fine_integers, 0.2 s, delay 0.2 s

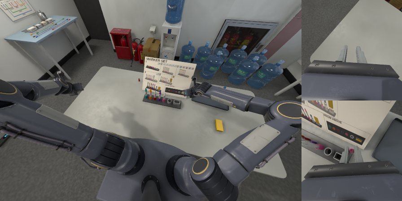R 598 -127 125, 49 29 -82, 51 -86 0, 14. L 370 626 206, 52 33 -79, 54 -84 0, 26. Base. Head 14 56. Camera 41 18 759, 54 14 -83, 24 -97 0
59763,-12733,12534,-27562,-7489,-8682,1441,37027,62592,20615,-26990,-7922,-9254,2601,0,0,0,2446,9767

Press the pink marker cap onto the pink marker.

55286,-3774,14549,-28606,-4891,-8977,37,37038,62605,20608,-26999,-7921,-9254,2601,-8,5,0,2426,9765
